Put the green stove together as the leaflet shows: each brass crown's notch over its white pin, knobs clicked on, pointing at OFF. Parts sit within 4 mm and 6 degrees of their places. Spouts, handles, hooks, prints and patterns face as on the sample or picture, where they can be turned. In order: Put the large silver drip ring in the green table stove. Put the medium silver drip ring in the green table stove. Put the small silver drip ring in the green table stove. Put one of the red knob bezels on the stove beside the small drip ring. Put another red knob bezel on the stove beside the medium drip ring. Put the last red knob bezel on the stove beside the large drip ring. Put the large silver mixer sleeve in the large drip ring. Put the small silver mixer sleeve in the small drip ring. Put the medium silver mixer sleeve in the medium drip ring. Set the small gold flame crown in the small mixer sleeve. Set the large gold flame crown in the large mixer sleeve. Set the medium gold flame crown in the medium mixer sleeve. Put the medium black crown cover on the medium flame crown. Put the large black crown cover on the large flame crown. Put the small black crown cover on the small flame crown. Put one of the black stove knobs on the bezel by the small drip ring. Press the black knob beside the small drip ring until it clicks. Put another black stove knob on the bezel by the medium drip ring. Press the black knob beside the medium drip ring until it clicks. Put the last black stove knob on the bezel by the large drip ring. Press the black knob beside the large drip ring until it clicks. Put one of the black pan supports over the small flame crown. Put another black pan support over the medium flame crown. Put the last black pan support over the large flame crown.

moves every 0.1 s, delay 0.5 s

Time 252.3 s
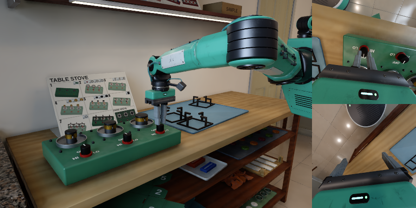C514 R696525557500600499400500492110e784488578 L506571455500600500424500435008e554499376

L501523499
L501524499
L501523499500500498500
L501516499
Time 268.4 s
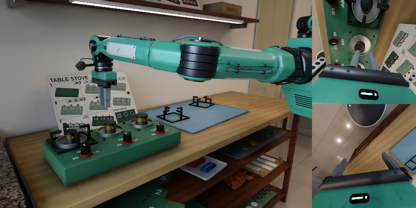C514 R696525557500600499400500492110e784488578 L456555459499600499437500577028e530509402

L537508544
L537507544501501500500
L536507543
L537507542
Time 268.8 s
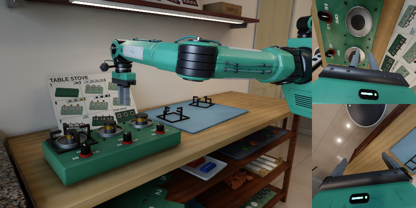C514 R696525557500600499400500492110e784488578 L471558477499600499437500578028e529509403

L537508543
L537507544
L536507543
L537507543500501500500
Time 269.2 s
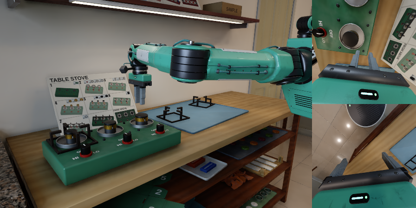C514 R696525557500600499400500492110e784488578 L486561495499600500438499578028e526511409

L537507543
L536507543e491512542
L537508543e493511544
L536508543501501500500e496514546
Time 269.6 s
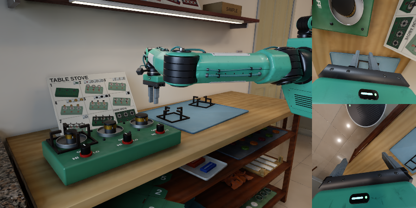C514 R696525557500600499400500492110e784488578 L501565513499600500438499578028e521516420

L537510543e498516547
L535512540
L533513538
L527513532
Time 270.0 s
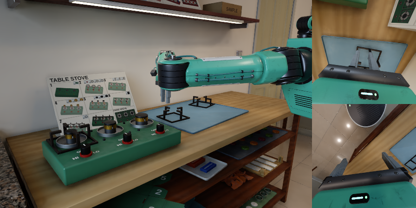C514 R696525557500600499400500492110e784488578 L516569531499600499439500579028e517522436

L518513520
L510510509
L503504502
hold
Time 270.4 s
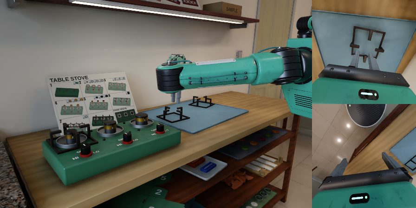C514 R696525557500600499400500492110e784488578 L531574549499600500439500579028e516527455

hold
L501499500
L501502500
L501507500501500499500
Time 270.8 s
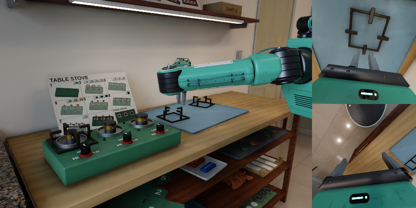C514 R696525557500600499400500492110e784488578 L538578557499600500439500579028e517532465

L501512499
L501515499
L501517499
L501518500
L500514500
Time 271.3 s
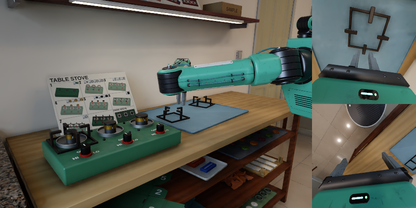C514 R696525557500600499400500492110e784488578 L538579557499600500439500579028e517532466

L500509499
L501504499
hold
hold
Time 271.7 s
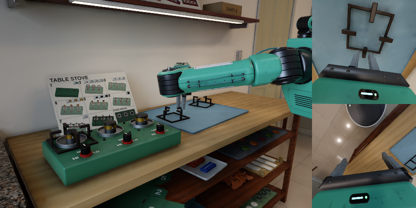C514 R696525557500600499400500492110e784488578 L538585557500600501439500579028e518534465

L501499499500501500472
hold
hold
hold
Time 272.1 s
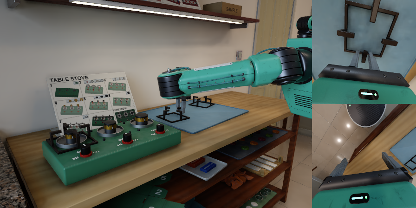C514 R696525557500600499400500492110e784488578 L538590557500600501439500579028e518536465

hold
hold
hold
hold
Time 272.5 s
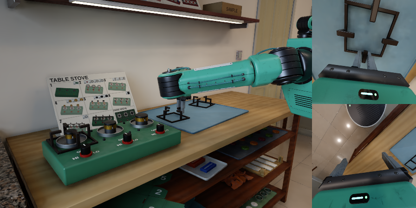C514 R696525557500600499400500492110e784488578 L538590557500600501440500580010e518536465

L500499499
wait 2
L500492499
L500482499
L500467499
L498455496e498485502
L491453486500500501500e496480490
L483458475
L476468465
L472476459500499500500
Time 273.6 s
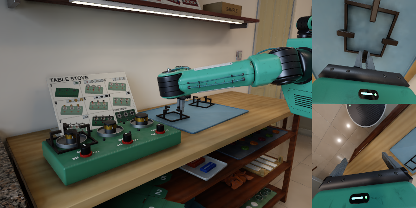C514 R696525557500600499400500492110e784488578 L537588557501600501440500580011e518535464

L470483456
L469487455
L469490455
L469492455499499501500
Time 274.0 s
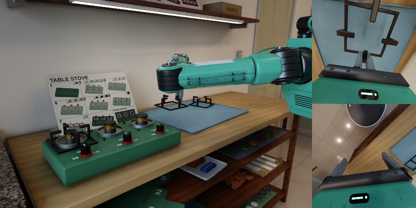C514 R696526557500600499400500492110e784488578 L534571552500600501440499580011e516528459

L469493454
L469493455499499501500
L469492455
L469492455
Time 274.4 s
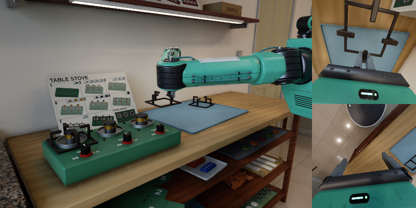C514 R696525557500600499400500492110e784488578 L521563534501600502439499579011e516522441

L469492454499499501500
L470492455
L470493455
L469493455e513494476
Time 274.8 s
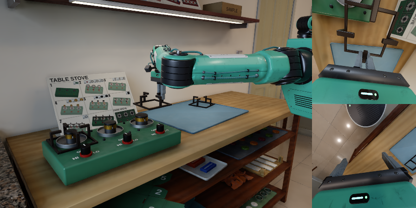C514 R696525557500600499400500492110e784488578 L507561516501600502439499579011e520517423

L469495455500499501500
L469497455
L470502455499499501500
L471507457
